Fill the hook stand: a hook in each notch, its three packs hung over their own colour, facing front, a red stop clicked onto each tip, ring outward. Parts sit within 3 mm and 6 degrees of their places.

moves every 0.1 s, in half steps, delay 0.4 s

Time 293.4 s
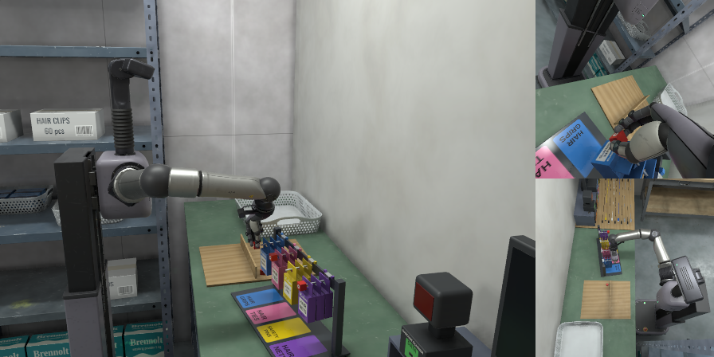C515 R491631558508599491456511589011t511527604i520549605m504551606r492536547e430573523

R512498509m500489494
R513498508
R513498506
R513498508
R512498509
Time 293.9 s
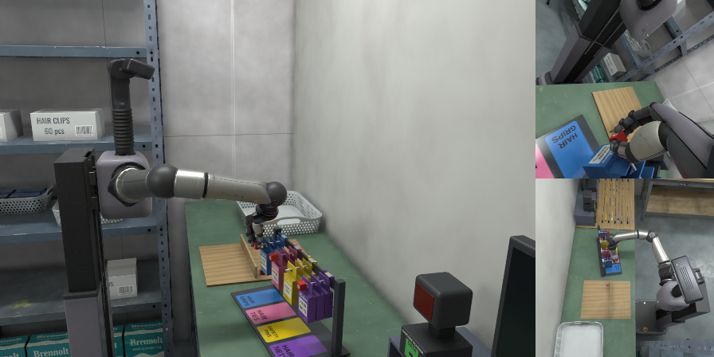C515 R492631559507600501444503583011t511527604i520549605m504551605r492536547e435574525

R509498507
R506498506
Rt500518494i499494498m501488495
R501498504t500520493i498492498m500487494
R497500503t500522491i498491497m500486493
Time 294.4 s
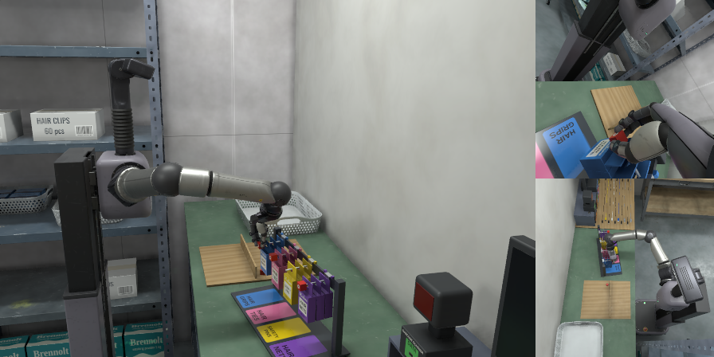C515 R495631560507600501444503583011t512527604i520549605m504551605r492536547e437573527

R494500502
R494500500
Ri498492497m498487494
hold
hold
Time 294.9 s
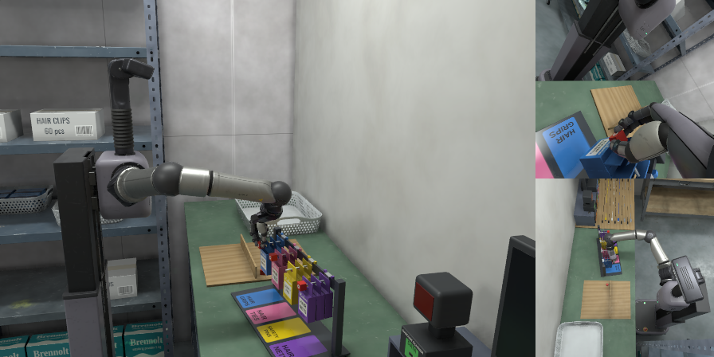C515 R495631560507600501444503583010t512527604i520548605m506551605r492536547e437573528

Rt503522492i499494498m500486493
hold
Rt502517494i499496498m500489494
R496498501t500506498i499499499m499496498
R494496502t499500500i500501500m499501500
R492490501t500498500i500502500m499502500
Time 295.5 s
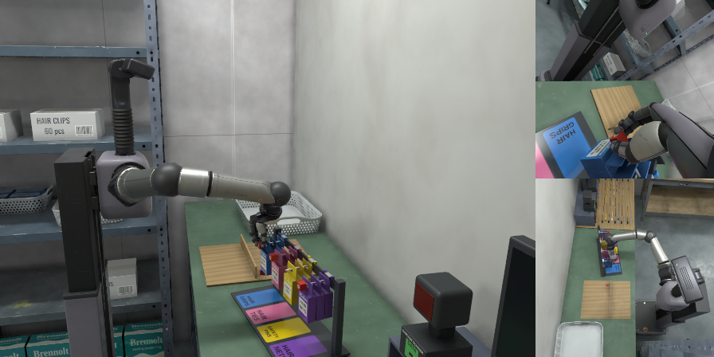C515 R495631560507600501444503583010t511527604i519547605m506551605r492536547e436573527

R492482501t500498500i500504500m499503500
R493464509t500497499i500505500m499504500
R497450527500506500500t501495499i500508500m500505500r500499504
R504452569496524499500t502495500i500507501r500498505
R508468610494546500500t502498501r500498506
